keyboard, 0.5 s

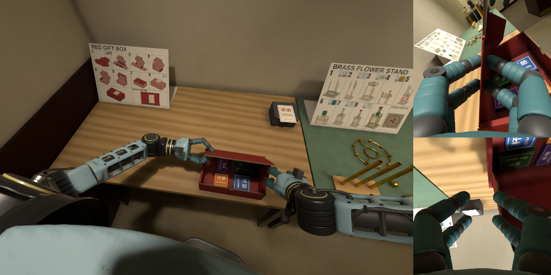R 236 526 221, 12 77 63, -96 -6 26, 28, tips 19 -23 131, 19 22 131, -19 22 131, -19 -23 131. L 18 559 334, 99 10 -7, -11 57 -81, 1, tips 18 11 128, 19 -6 127, -19 -8 127, -19 8 127. Base. Head 20 54. Camera 1473, 0 81 58, 100 0 0

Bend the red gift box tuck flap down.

R> d34 r22 s24 k14 q5 j1 L> a2 f20 s19 i16 e1 l2 x1 middle 0 2 -2
